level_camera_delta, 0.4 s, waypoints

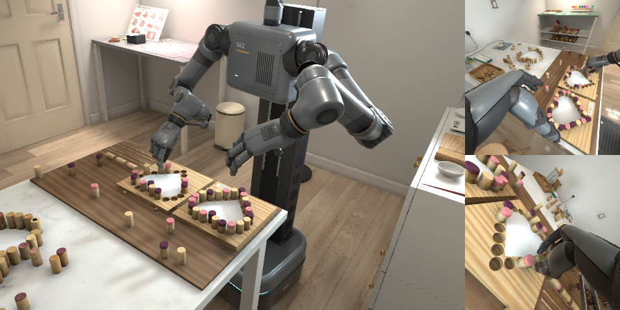R -209 606 1057, -26 97 -1, -41 -12 -90, 6, tips 16 31 123, 25 63 124, 6 45 64, -14 43 56. L 77 393 738, -2 86 50, 97 -10 22, 96, tips 17 13 122, 29 -106 123, 6 -107 125, -18 -107 121. Base. Camera 675, 3 47 88, 100 -6 0

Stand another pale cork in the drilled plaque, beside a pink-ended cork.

R499515503500500500494t505527489i498475488m500500500r500500501 L500500499 B500500500
